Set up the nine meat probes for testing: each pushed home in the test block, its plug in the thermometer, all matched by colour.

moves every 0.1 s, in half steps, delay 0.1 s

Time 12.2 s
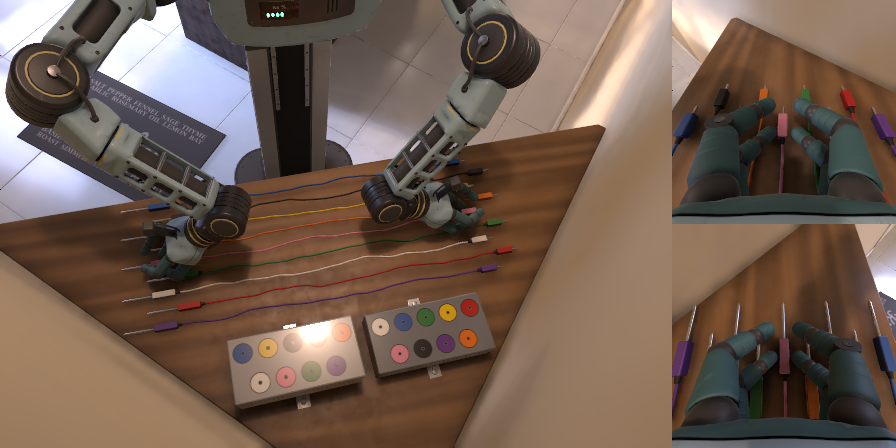C565 R429725329429569487482500598017t519483631i519517631m481517631r481484630e411642361 L581725360587547518520500402018t519518631i519483631m481483631r481517631e572643386

Lr500501500
Rr500497501
Rm500502501
hold
R501500503m500503501 L500498504
R501498503500498500500r500496501 L499496506500502500500
hold
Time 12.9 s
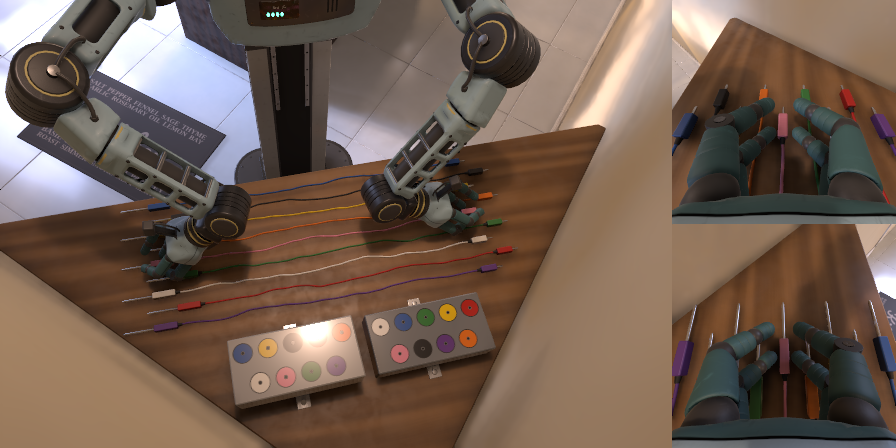C565 R429725329429570487482500598018t519483631i519517631m481516631r481484631e411642361 L581725360587547517519500402019t519517631i519483631m481483631r481518631e572643386

hold
R500498504r500497501 Lr500499500
Rm500502501r500498501
L499498502
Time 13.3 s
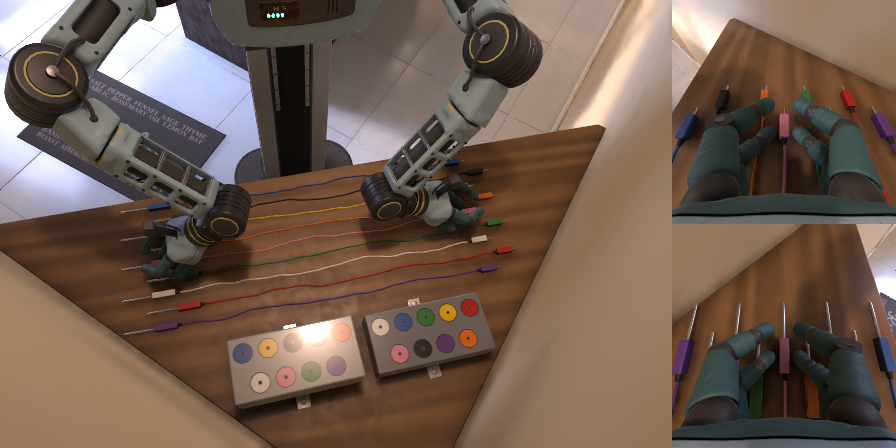C565 R429725329430570486481500598018t519483631i519517631m481518631r481481631e411642361 L581725361587547516518500402019t519517631i519483631m481483631r481518631e572642386

hold
Rr500500501
Rr500501500
Rm500499500 L499500502
hold
Rm500498499r500502499
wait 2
Rm500484495r500517495
Rm500479491r500521491
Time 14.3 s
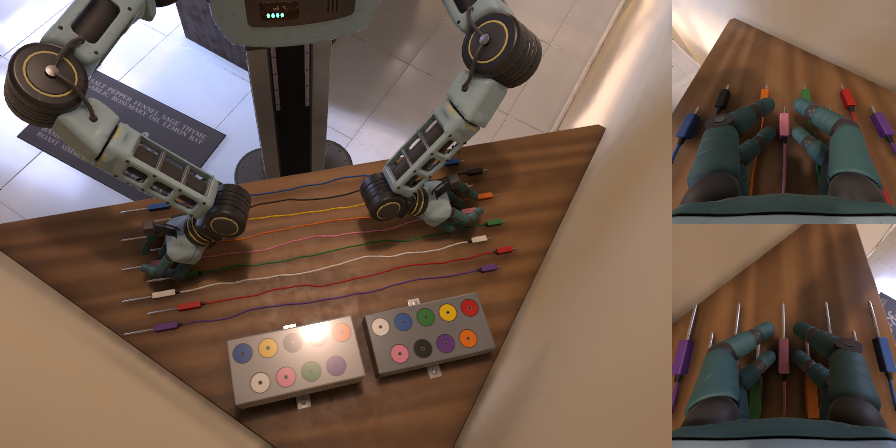C565 R429725329430570486481500598018t519483631i519517631m481517631r481482631e411641361 L581725361587547516518500402019t519517631i519483631m481483631r481517631e572642386

Rm500479490r500521490
Rm500480489r500521489
Rm500480489
hold
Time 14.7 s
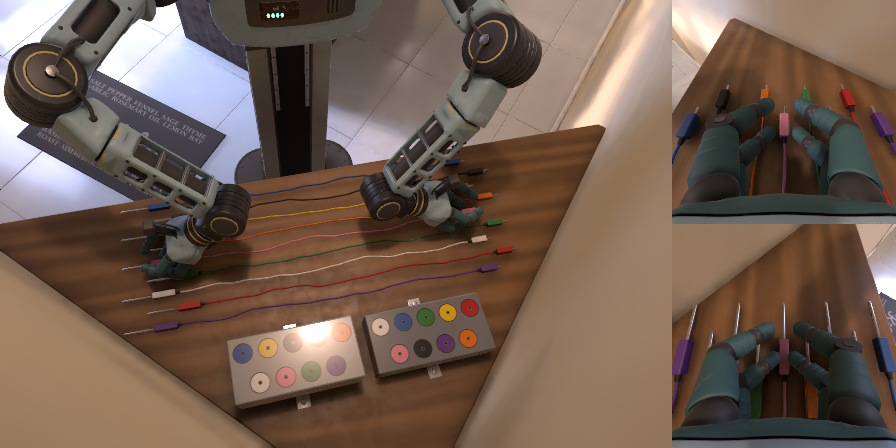C565 R429725329430570486481500598018t519483631i519517631m481511629r481489630e411641361 L581725361587547516518500402019t519517631i519483631m481483631r481517631e572642386

hold
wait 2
Lm500518495r500482495
Lm500521491r500479491
Lm500521490r500480490
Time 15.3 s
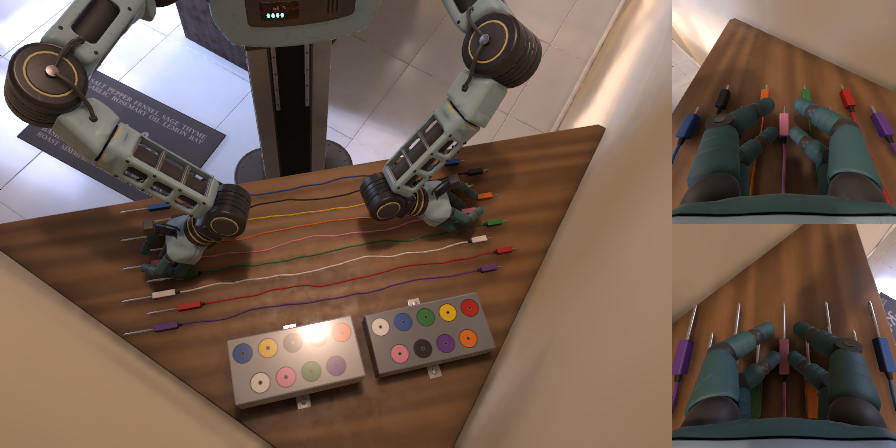C565 R429725329430570486481500598018t519483631i519517631m481511629r481489630e411641361 L581725361587547516518500402019t519517631i519483631m481488630r481512630e572642386

Lm500521489r500479489
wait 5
R504482502496504494500 L497482501494496504500
R507464504493510487500 L494466499488490510500
R512442504487516480500 L489442499481484515500
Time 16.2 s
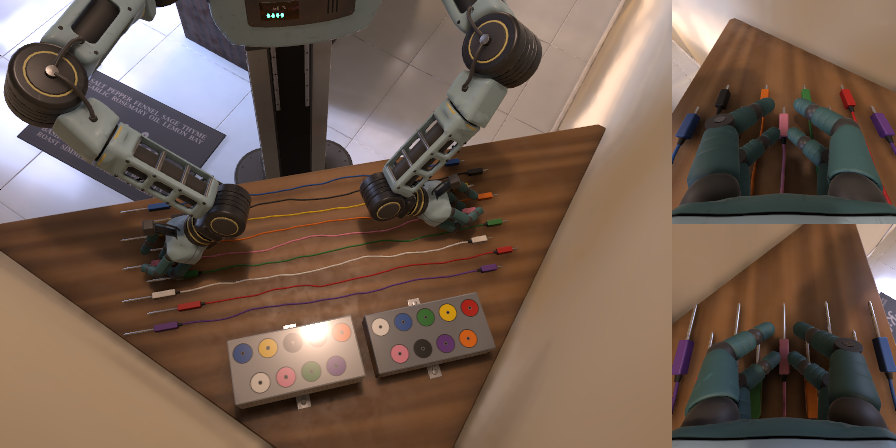C565 R429725329430570486481501598018t519483631i519517631m481511629r481489630e410641361 L581724361587547516519499402019t519517631i519483631m481489630r481511630e572642386

R514430507486520475500 L487430498475478519500
R515420505484522470500 L486418497471476521500
R517416506483524467500 L486416497470474523500
R516418504481526466500 L485416495470474523500
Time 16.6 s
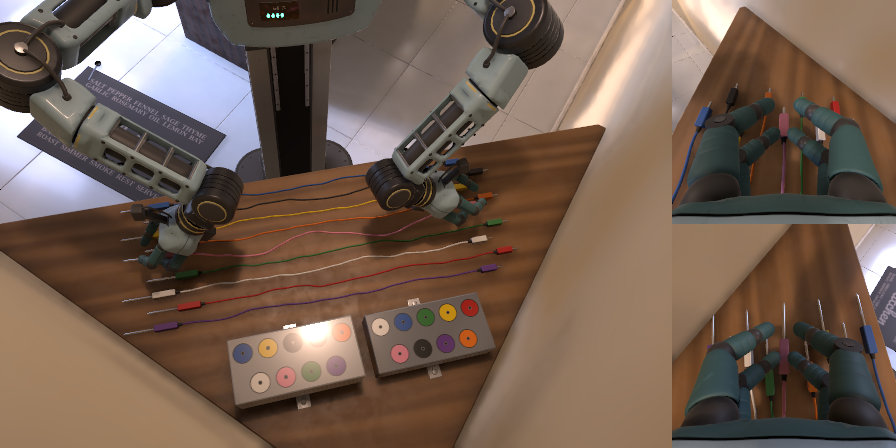C565 R431714330439578487492510599018t519483631i519517631m481511629r481489630e403636365 L578714360579558518530489405018t519517631i519483631m481489630r481511630e578633390

R518420500480526468500 L484422492470472523500
R519430494480526468500 L485434486468472524500
R519438485481526466500 L487446480468472524500
R520446479481526466500 L488456474469472522500
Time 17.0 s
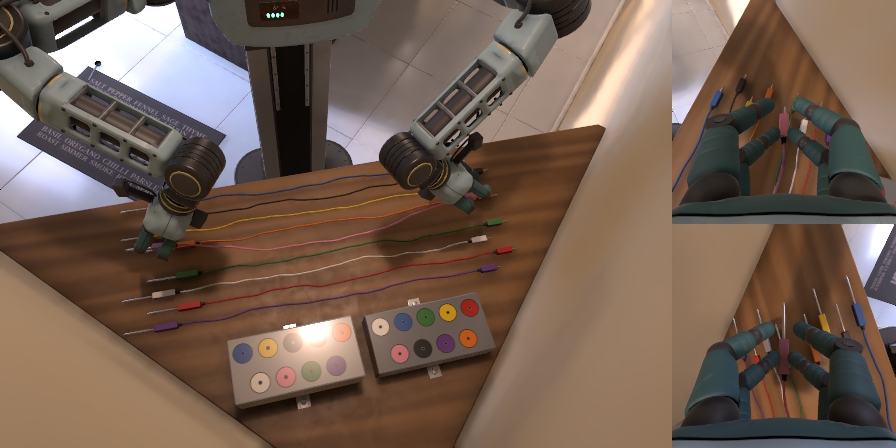C565 R435701330453587485510522597018t519483631i519517631m481511629r481489630e395632371 L575701358567572518546478414018t519517631i519483631m481489630r481511630e586624396

R520450474481524466500 L487462471470474523500
R521452472481524466500 L487466469470474523500
R521454472481524466500 L487468469470474525500
R521454472481526466500e486492515 L487470469468472524500
